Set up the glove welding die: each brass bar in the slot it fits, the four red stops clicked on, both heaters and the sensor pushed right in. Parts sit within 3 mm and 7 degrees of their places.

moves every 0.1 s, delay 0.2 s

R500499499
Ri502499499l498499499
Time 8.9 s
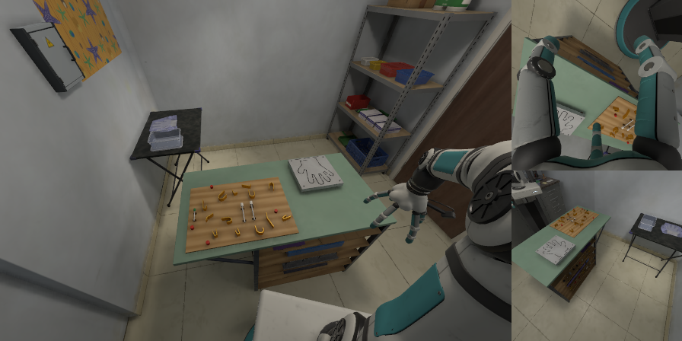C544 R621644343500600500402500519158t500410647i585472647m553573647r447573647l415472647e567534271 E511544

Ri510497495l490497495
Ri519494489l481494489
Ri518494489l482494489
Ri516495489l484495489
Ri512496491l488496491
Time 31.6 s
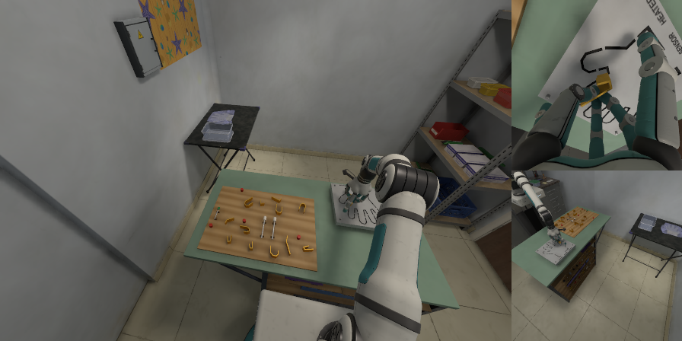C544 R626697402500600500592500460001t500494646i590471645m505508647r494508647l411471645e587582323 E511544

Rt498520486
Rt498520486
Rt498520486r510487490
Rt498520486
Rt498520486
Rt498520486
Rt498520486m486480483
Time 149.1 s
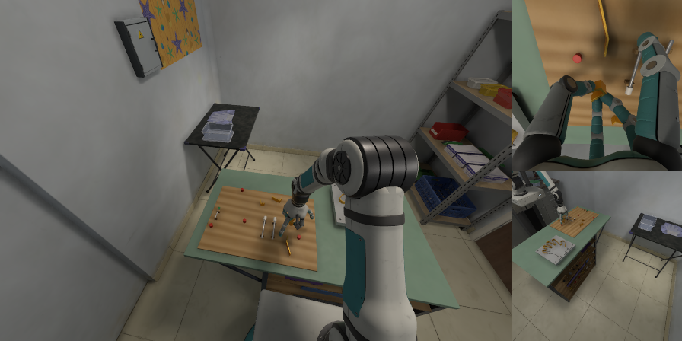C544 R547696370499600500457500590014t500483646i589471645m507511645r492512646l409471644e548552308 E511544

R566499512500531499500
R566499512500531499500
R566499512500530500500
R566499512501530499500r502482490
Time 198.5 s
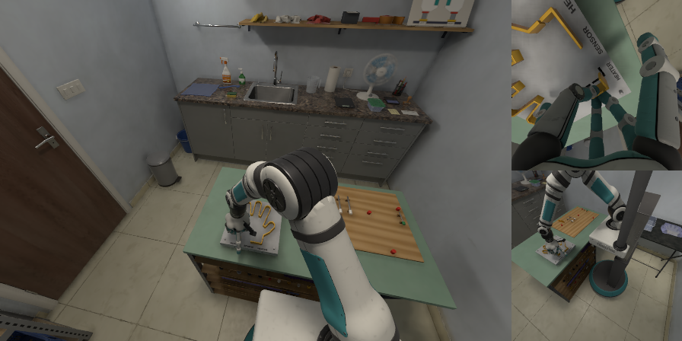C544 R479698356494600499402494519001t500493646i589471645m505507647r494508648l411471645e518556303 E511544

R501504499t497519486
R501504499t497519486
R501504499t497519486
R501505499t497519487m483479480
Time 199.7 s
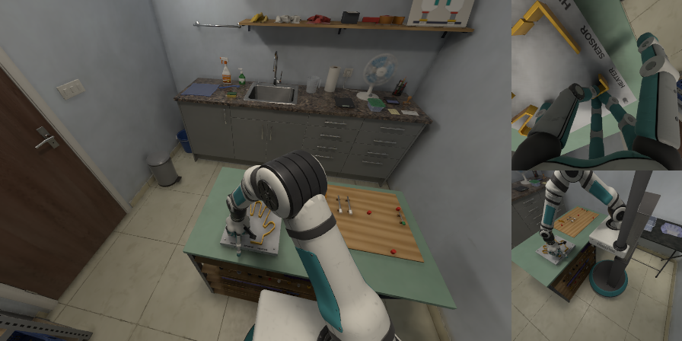C544 R479705356494600499402494519001t500493646i589471645m505507647r494508648l411471645e516560307 E511544

Rt497519487r514484486
Rt497519487
Rt497519487
Rt497519487
Rt497519487
Rt498512493m490487490r509490492
Rt500502499m498498499r502498499
Rt500499500m500501500r500501500
hold
Rt500499499m500500499r500500499
Rm500500499r500500499
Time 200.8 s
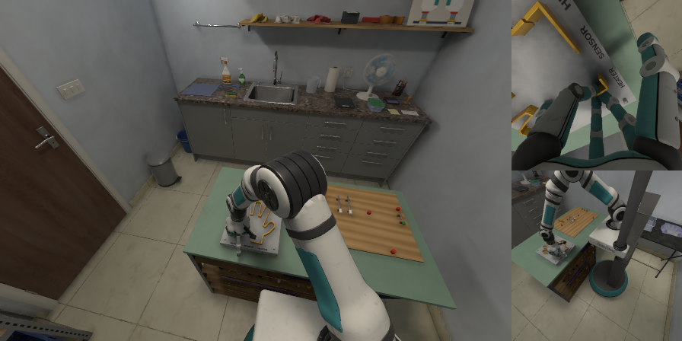C544 R479705356494600498402494519004t500491647i589471645m506508648r493509648l411471645e516560307 E511544

R501497499t500496499m502502499r498502499
R501492499t500496500
R501487499r499502500
R502482500500501501500i511496494m501502500l488496494
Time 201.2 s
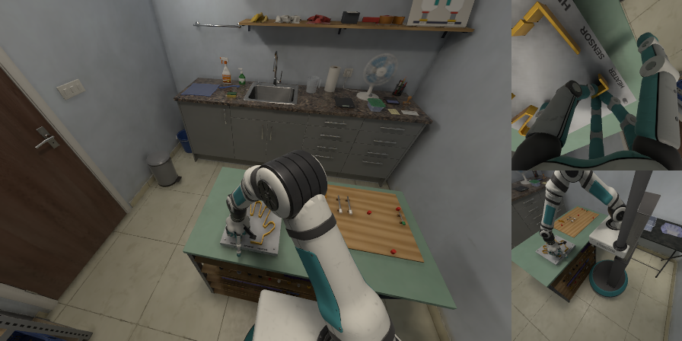C544 R479705356494600498402494519008t500489646i589471645m507509647r492510647l411471645e516560306 E511544

R507483503500504500500i515495491l487496492
R518490508500511500500i516495490r501500499l487496492
R529496515500518500500t500499500i512496491r500501499l493498494
R542499523500526499500i510497492l488496490
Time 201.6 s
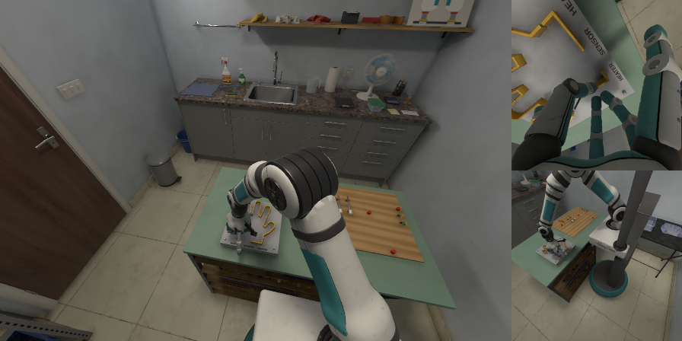C544 R481698358493600499403494524012t500487646i600468639m508511646r491511647l400467640e518556304 E511544

R551499528500533499500r500501500l487496489
R556499530500536499500
R557499530500536499500i502499498
R556499530500536499500
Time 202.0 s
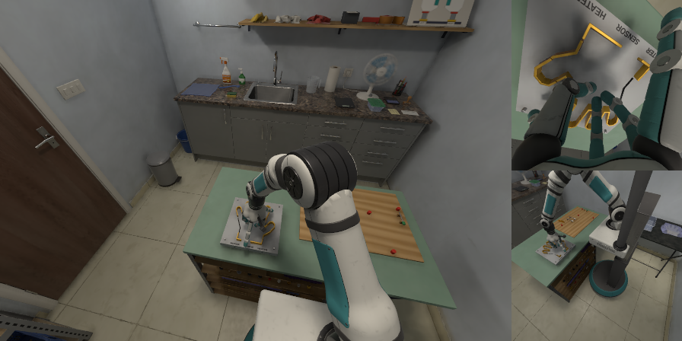C544 R500698369494600501422495563013t500486646i611464631m509512647r491512646l392465633e527556308 E511544

R556499530500536498500
R557499530500536498500l497499497
R557499531500537499500
R557499531499537499500
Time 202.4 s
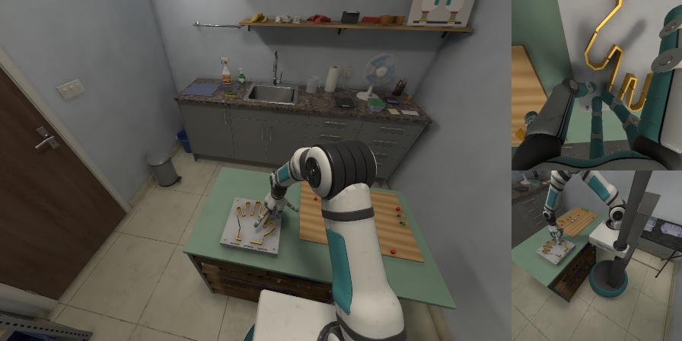C544 R525698383497600503468496595013t500486646i612464629m509512647r492512646l389464631e538558314 E511544

R557499531499536499500
R556499531500536499500
R556499530500536499500
R557499530500536500500
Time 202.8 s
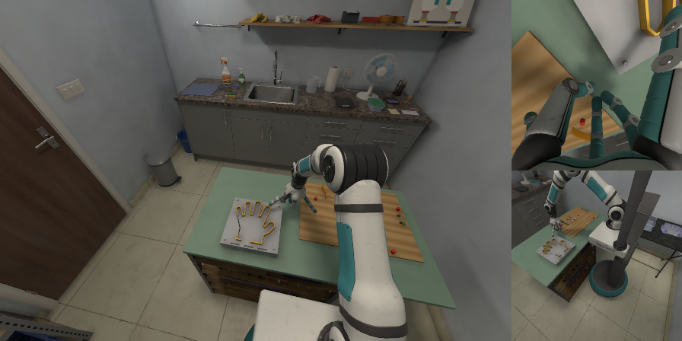C544 R550698397499600502524498597013t500486646i612463629m509512647r492512646l389464631e550564320 E511544

R557499531500536500500
R555499530500536500500
R552499528500534500500
R548499525500531500500
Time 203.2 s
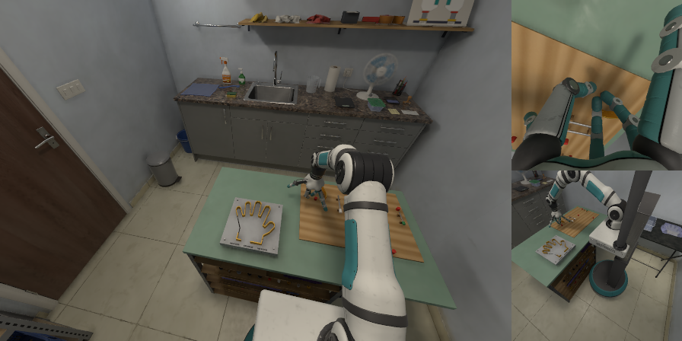C544 R575698411500600501572499569013t500486646i612463629m509512647r492512646l389464631e561575327 E511544

R542499522500527500500
R534499518500521500500
R526500514500516499500
R518502509501512499500
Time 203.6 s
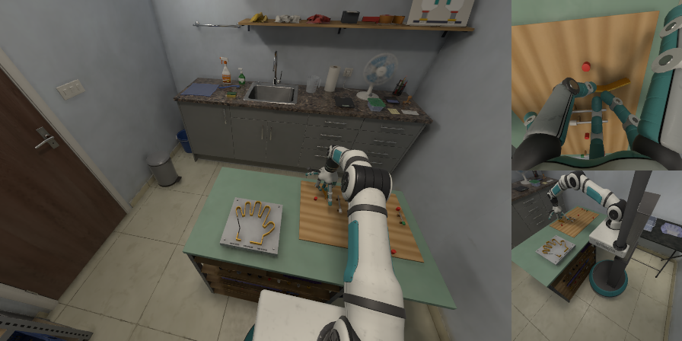C544 R595698422500600500595500531013t500486646i612463629m509512647r492512646l389464631e571591332 E511544

R511504505501507500500
R506505502500503500500
R502505500500501500500
hold
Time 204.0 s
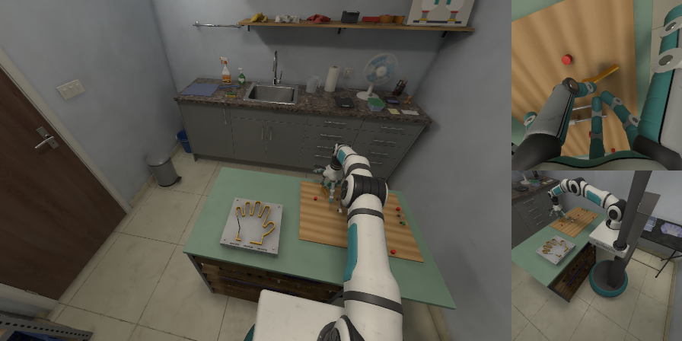C544 R602700426500600500599500515013t500486646i612463629m509512647r492512646l389464631e575602334 E511544

hold
hold
hold
hold
R501500499
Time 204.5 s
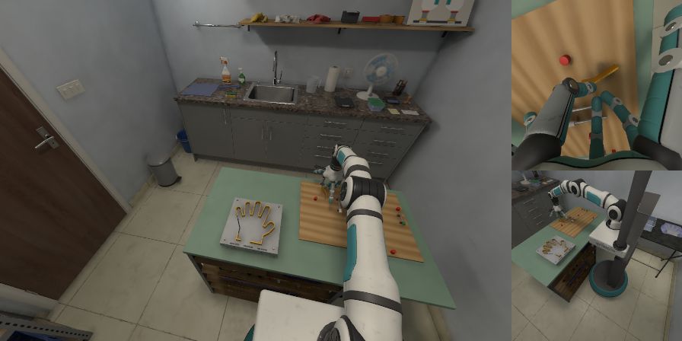C544 R602701427500600500599500515013t500486646i612463629m509512647r492512646l389464631e576604334 E511544

R501503499
R501509498
R501515498
R501519498500499500500
R500519498
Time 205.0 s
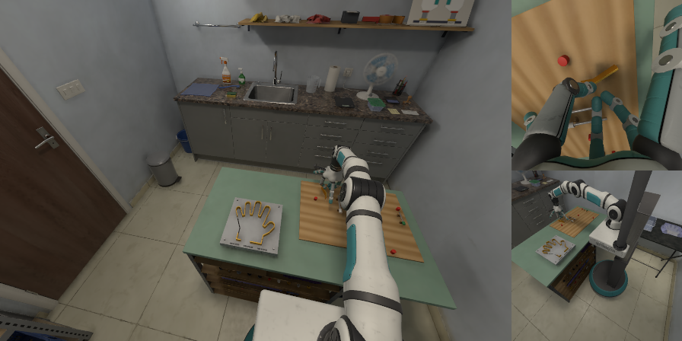C544 R602703427500600500599500515013t500486646i612463629m509512647r492512646l389464631e576606334 E511544

R500514498
R500507499t500501500m499499500r501499500l498499498
R500502499t500504500m497496500r503496500
R500501499
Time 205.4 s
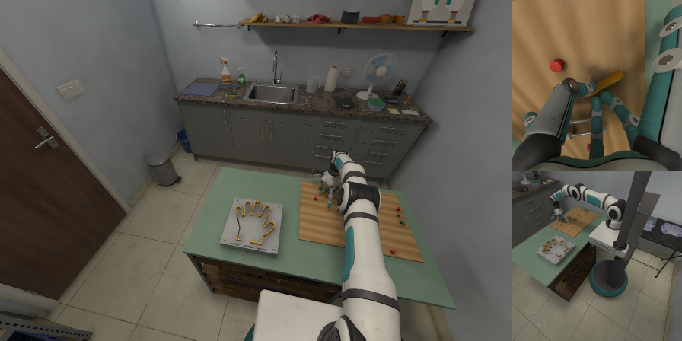C544 R602711426500600499599500516013t500486646i612463629m509512647r492512646l389464631e576612335 E511544

Rt500504501m497496500r503496500l499500499
Rt500504501m496495500r503495500
Rt500504500m495494501r504495501
Rt500501499m498498499r505494501
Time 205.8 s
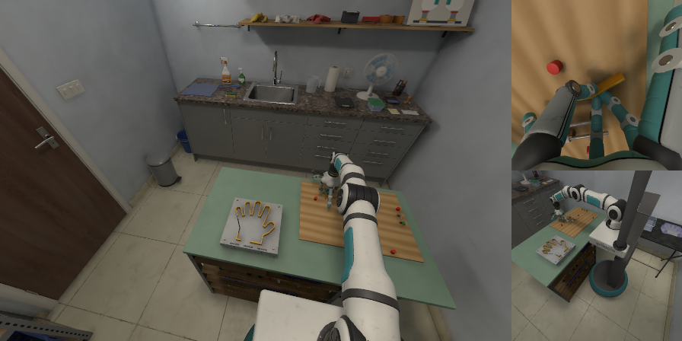C544 R602712427500600500599500516006t500489646i612463629m507509647r493509647l387463629e576613335 E511544

Rt500509494i498501502m494493493r506493493l500500499
Rt500516489i494502505m490487487r511487487l503501502
Rt500522484m486483484r513484482l505502505
Rt500520486i494502505m487484486r513484485l506502505
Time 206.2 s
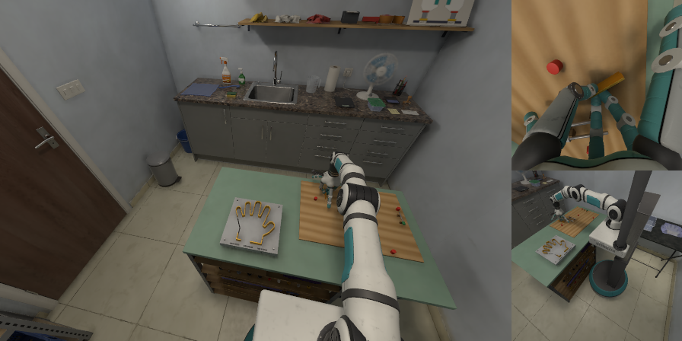C544 R603712427500600500599500516003t500490647i612464630m507507649r494507650l389464631e576613335 E511544

R500497498i494502505l504501503
Ri494502505m488483486l504501503
Ri494502504l504501503
Ri494502504
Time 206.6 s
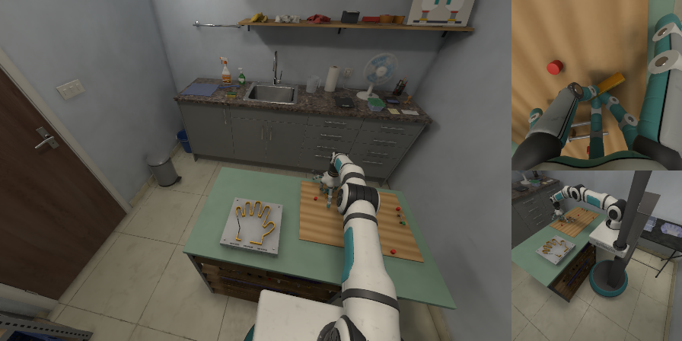C544 R602712427500600500599500516001t500493645i605466635m505507647r494507647l396467637e576612335 E511544

Ri493502504r512484487
Ri493502504m487483486
R501496498i493502504
R501491498i494502503r512485487
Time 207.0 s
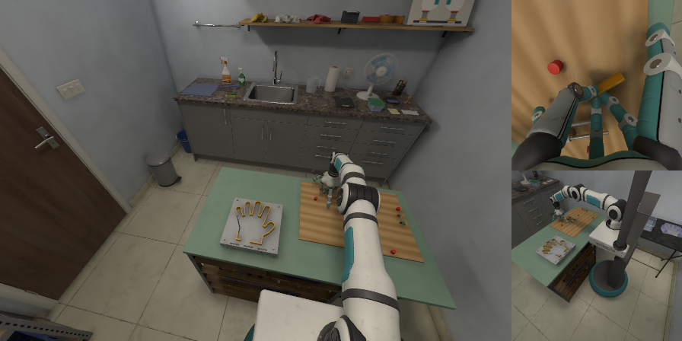C544 R602712427500600500599500516001t500493645i598468640m506507647r494507647l400467640e576612335 E511544

R500482498
R498472498
R492468496
R482471490
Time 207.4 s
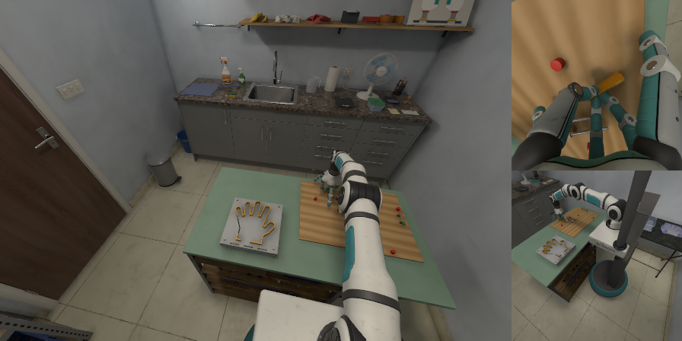C544 R603708426500600500599500516001t500493645i591470644m505507647r494507647l400468640e576609335 E511544

R468479483500499500500
R453489477
R443496473500499500500
R440498471500499500500
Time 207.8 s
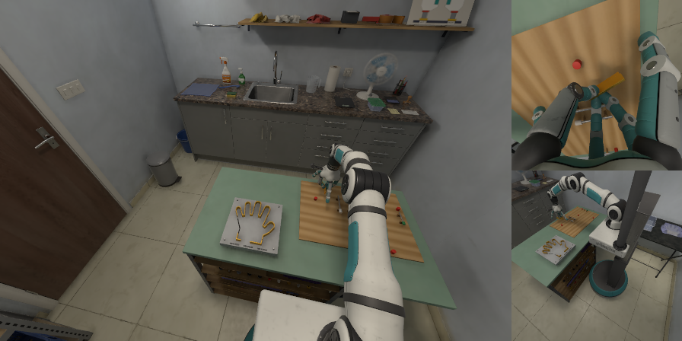C544 R594697423500600500599500517001t500493645i590471645m505507647r494507647l400468640e572592332 E511544

R439499470500499500500i499500501m487482485r512486488
R439499470499498500500
R439499470
R439498470500499501500
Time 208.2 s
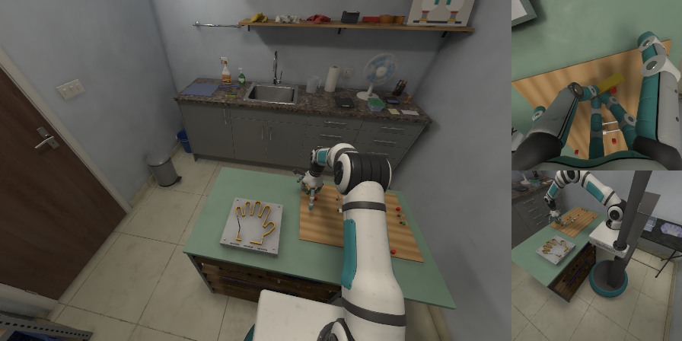C544 R568696410501600501598499518001t500493645i590471645m505507647r494507647l400468640e559575327 E511544

R440498470500499501500
R440499470500498501500
R439499470
R439499470499499501500
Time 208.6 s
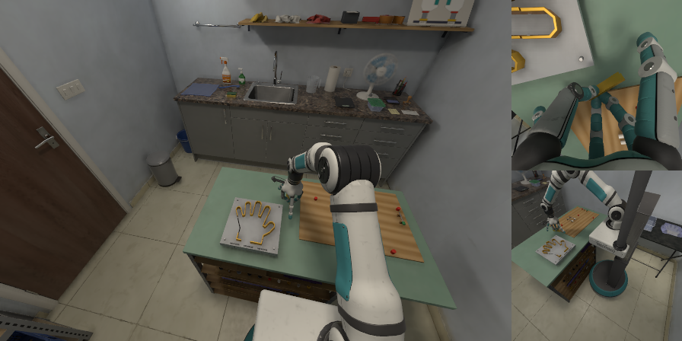C544 R541696398501600501598499520001t500493645i589471645m505507647r494507647l400468640e546565321 E511544

R440498471499499501500
R441499471500498501500t499519487m486482484r511487489
R443498472
R448498474500499500500
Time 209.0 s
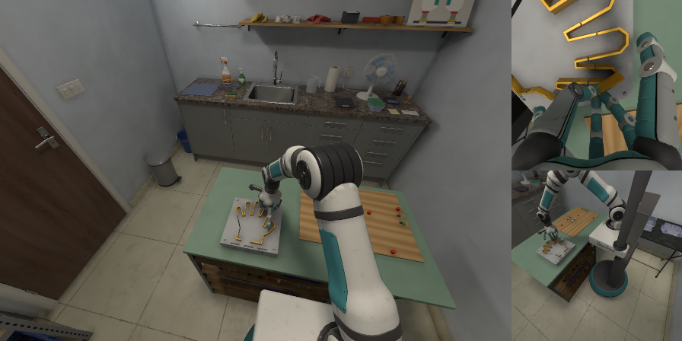C544 R513696385501600500597499522001t500493645i589471645m505507647r494507647l400468640e533561315 E511544

R455499478
R464499482499499501500
R473499486
R481499490500499501500
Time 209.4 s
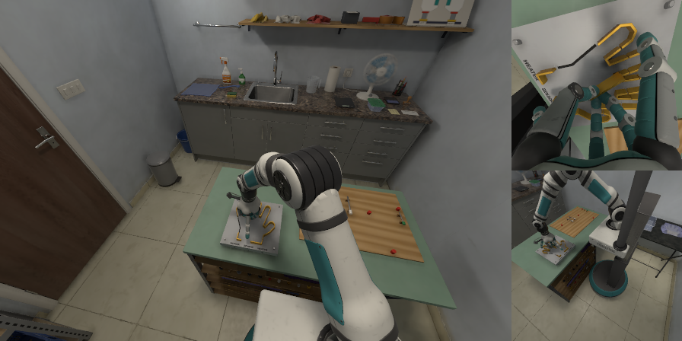C544 R490696374501600501597499524001t500493645i589471645m505507647r494507647l400468640e522560310 E511544

R489499493
R495498496
R499498498
hold
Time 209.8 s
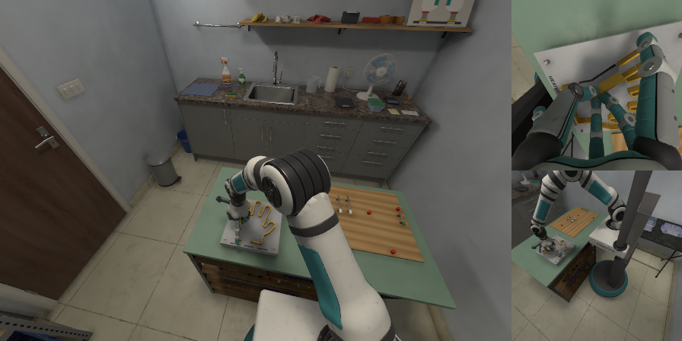C544 R481696369500600500597500525001t500493645i589471645m505507647r494507647l400468640e518560308 E511544

hold
Rt499519487m486481483r511487490
Rt499519487
Rt499519487r511488490
Rt499519487
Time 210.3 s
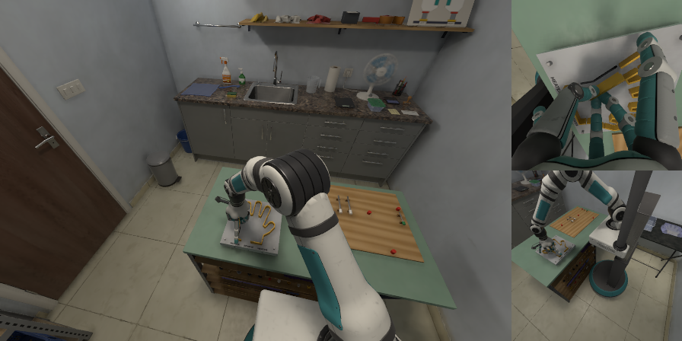C544 R480696369500600500597500525001t500493645i589471645m505507647r494507648l400468640e518560308 E511544

Rt499519487
Rt499519487m486480483
Rt498519487
Rt498519487
Rt498519486
Rt498519486
R501499499t498519486m485480482
Rt498519486
Rt498519486
Rt498519486
Rt498519487r511488491
R501499499500500499500t498519487
R500500500501501496500t498519487
R498502500502502493500t498519487
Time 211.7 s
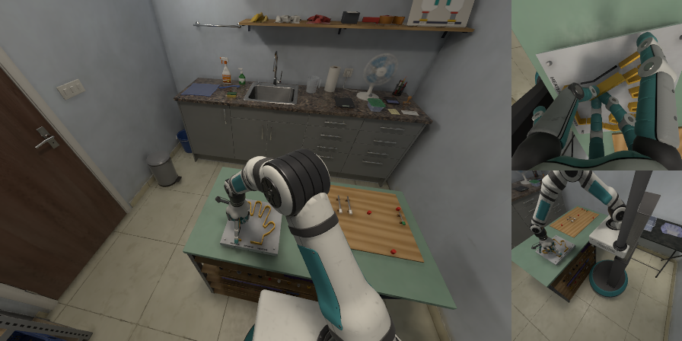C544 R480696369500600500597500525001t500493645i589471645m505507647r494508648l400468640e518560308 E511544

R498503499502502495500t498519486
R500504499t498519486
R502504499t498519486
R501504499t498519486
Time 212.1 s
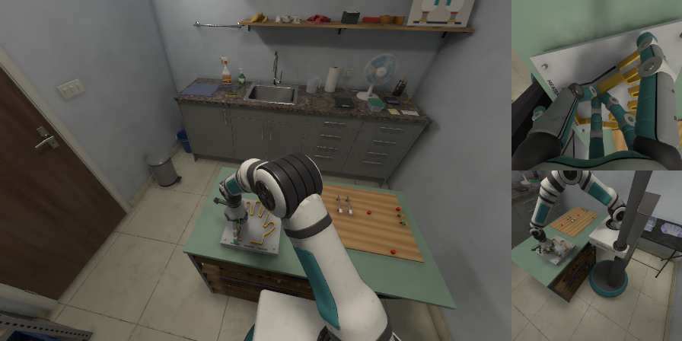C544 R480698369507600502597492523001t500493645i589471645m505507647r494508648l400468640e515562308 E511544

R501504499t498519486
R501504499t498519486m485479481
R501504499t498519486r511489490
R501504499t498519486
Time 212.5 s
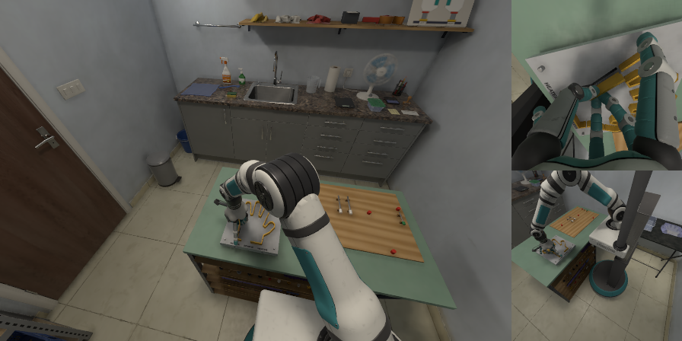C544 R480700369507600502597492523001t500493645i589471645m505507647r494508648l400468640e514564309 E511544

R501504499t497519487r511489491
R500504499t497519487
R500504499t497519487
R501504499t497519486
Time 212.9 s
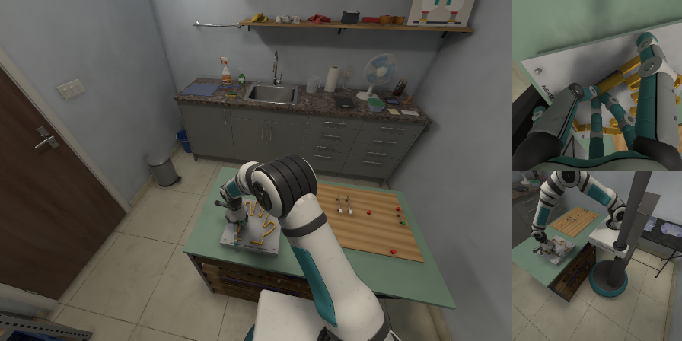C544 R480703369507600502597492523001t500494645i589471645m505507647r494508648l400468640e514565310 E511544

R501504499t497519487
R501505499t497519487
Rt497519487
R501499499t497519487
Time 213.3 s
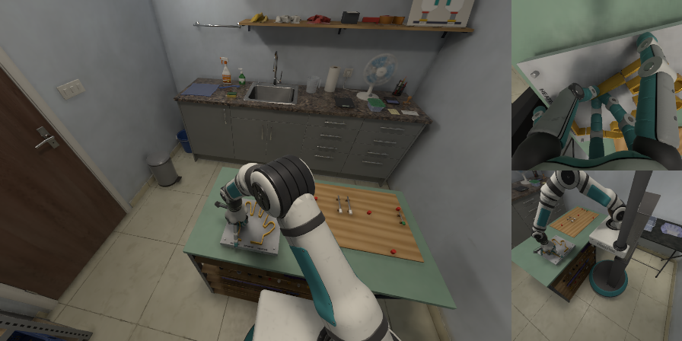C544 R480705370507600502597492523001t500494645i589471645m505507647r493508648l400468640e513566311 E511544

Rt497519487
Rt498518487m488480484r513482485
Rt498518487
Rt497518487m487479483r514483486
Rt497519487r514484486
Rt497519487
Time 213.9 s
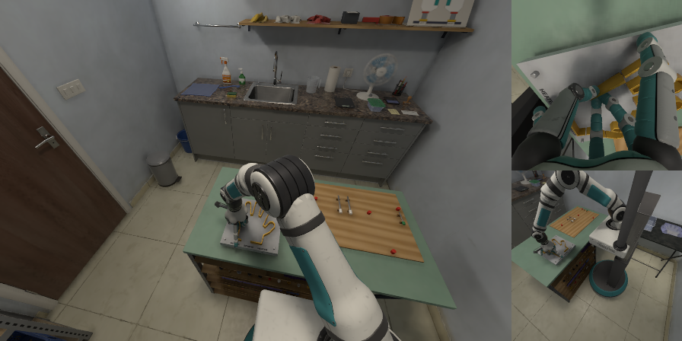C544 R480705369507600502597492523001t500493645i589471645m505507647r494508648l400468640e513566311 E511544

Rt497519487
R501499498t497519487
Rt497519487
R501499497t497519487
Rt497519487
Rt497519487
R501500499t497519487
R501502500t497519487m487479482
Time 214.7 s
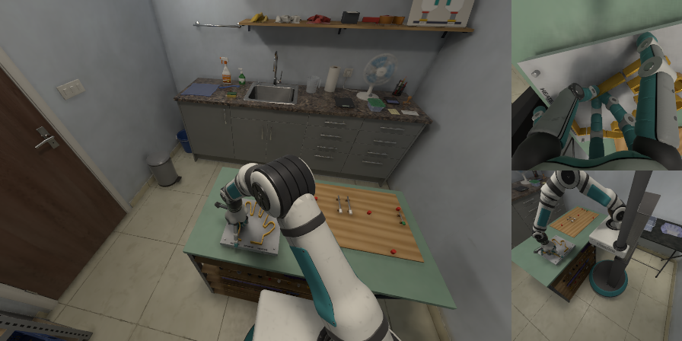C544 R480705369507600502597492523001t500493645i589471645m505507647r494508648l400468640e513566310 E511544

R500502500500499500500t497519487
R500501500t497519487
Rt497518487
R501501500t497518487r514484485
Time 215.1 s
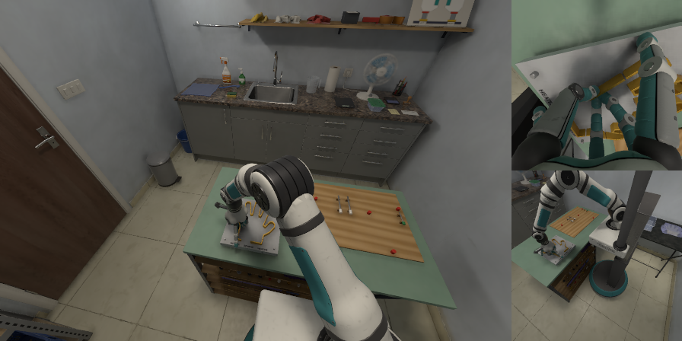C544 R480706369507600502597492524001t500493645i589471645m505507647r494507647l400468640e513567311 E511544

Rt497518487
Rt497518487
Rt497518488r514484486
Rt497518488m488479483
Rt497518488
Rt497519487
Rt497518488r514485487
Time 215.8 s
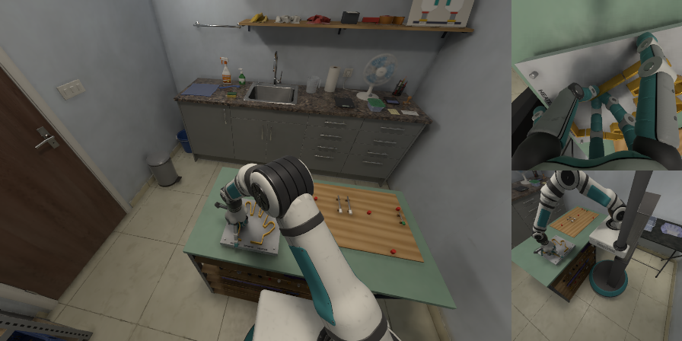C544 R480706370507600502597492524001t500493646i589471645m505507647r494508647l400468640e513567311 E511544

Rt499509495m494490493r507493494
R501500499t500499500m500499500r500499500
Rm500501500r500501500
Rt500499500
Rm500500499r500500499
Rt500499499m501501499r500501499
R500496499t500497499m502502499r499502499
R500491499t500497499
R502485499i503499498m501502500r499502500l498499499
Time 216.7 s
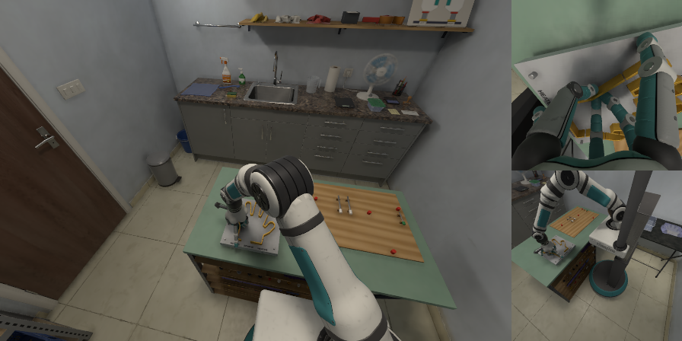C544 R480706369507600502597492524006t500490646i589471645m507509647r492509648l400468640e513567311 E511544

R504480499t500499501i510497495l495498496
R513483501500502500500t500499501i513496492r500501500l491497493
R525491503500503500500t500498501i513496492l493498495
R540497505500504501500t500495500i509497493m502504500r498503499
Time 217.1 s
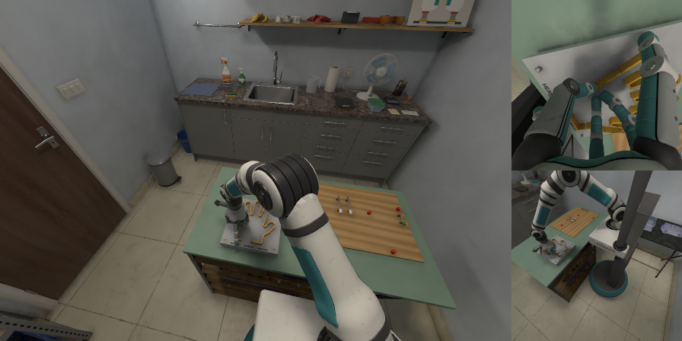C544 R481700369507600502597492524011t500488645i592470644m508511646r491511647l400467640e515564309 E511544

R554499506500505501500t500492500i509497492m505507500r496506499l496499496
R563499507500505501500t500493500i507498493r496506500l494498495
R565499507500506501500i509497492
R565499508500506500500l496499496
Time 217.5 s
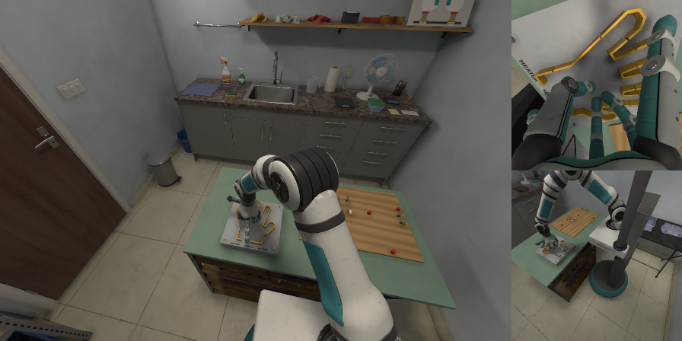C544 R497698372506600501598494518017t500483646i605466636m510513646r490513646l393465634e523559310 E511544

R565499508500506500500
R566499508500506500500i502499498
R566499507500506500500
R566499507500506500500
